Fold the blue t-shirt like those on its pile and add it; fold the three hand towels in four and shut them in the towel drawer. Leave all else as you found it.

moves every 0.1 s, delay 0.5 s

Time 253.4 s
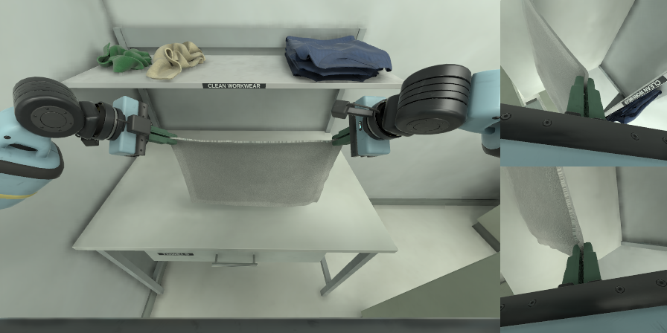C543 R558567348487576564499435576003e630514271 L456567348550566555500436577003e379570274 E500543

hold
hold
hold
hold
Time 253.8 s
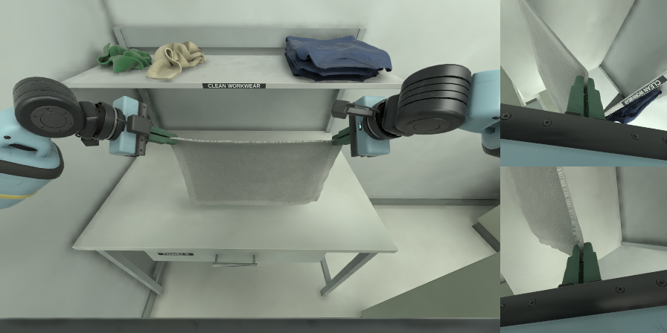C543 R558567348487576564499435576003e630514271 L456567348550566555500436577003e379570274 E500543

hold
hold
hold
hold
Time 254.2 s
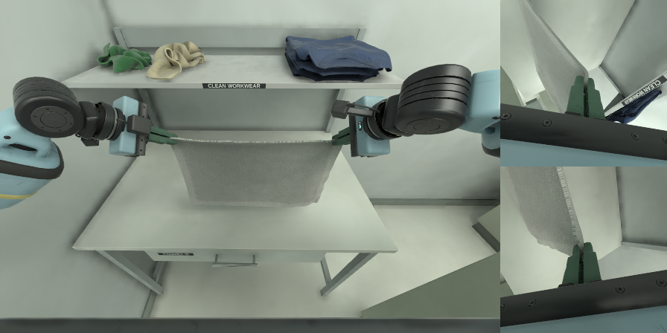C543 R558567348487576564499435576003e630514271 L456567348550566555500436577003e379570274 E500543

hold
R500502498 L499502498
R500504496 L499505497
R500506495 L500506495
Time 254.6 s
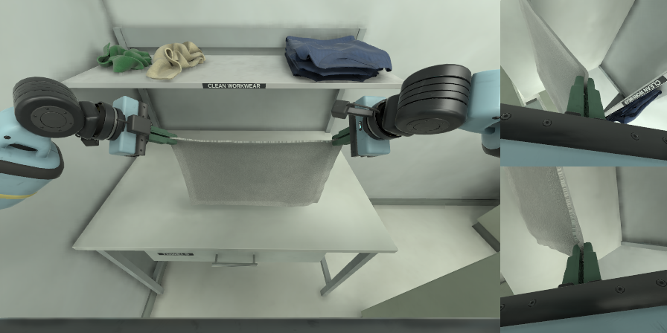C543 R558567348487576564499435576003e630514271 L456567348550566555500436577003e379570274 E500543

R500507495e500499499 L500507495
R500509495499501500500 L500509495
R500510495 L499510495
R500513496 L499512496
